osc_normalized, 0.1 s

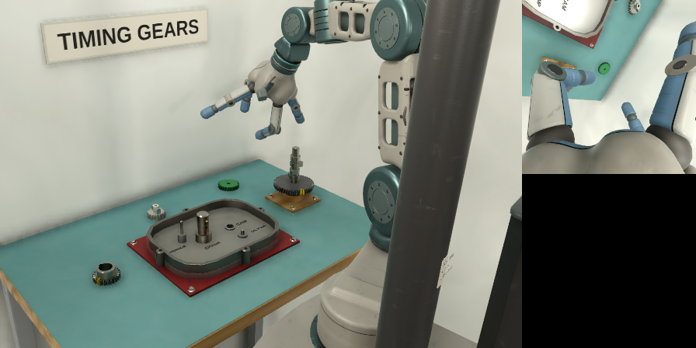R 529 -281 218, 48 1 -88, 81 -39 44, 72, tips 0 -43 151, 124 0 138, 0 48 157, -124 0 138. Base. Camera -212 579 616, 58 -70 -42, -76 -65 3

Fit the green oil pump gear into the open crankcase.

[0.079, -0.023, -0.102, -0.056, 0.086, 0.121, 0.32, 0.000, 0.003, -0.006, 0.000, 0.000, 0.000, 0.000, -0.024, -0.054, 0.000, 0.000, 0.000, 0.000, 0.000, 0.000]
